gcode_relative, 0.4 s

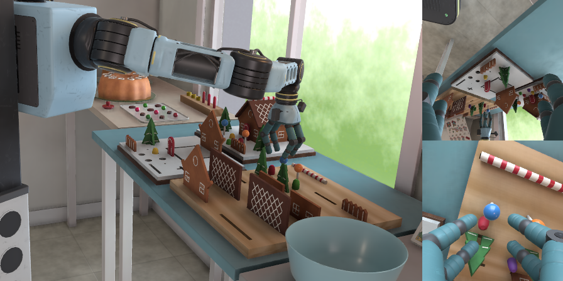R 537 -418 913, 0 0 -100, -18 -98 0, 34, tips 19 -25 131, 19 25 131, -19 26 131, -19 -25 131. L 414 219 1057, 15 -51 -85, 97 25 2, 112, tips 19 66 131, 19 -66 131, -19 -66 131, -19 66 131. Base. Camera -769 -978 1352, 82 49 -29, 53 -85 6

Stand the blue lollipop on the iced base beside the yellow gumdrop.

T1 G91 G1 X0.0 Y1.9 Z0.5 A0.0 B0.0 C0.0 S34.5
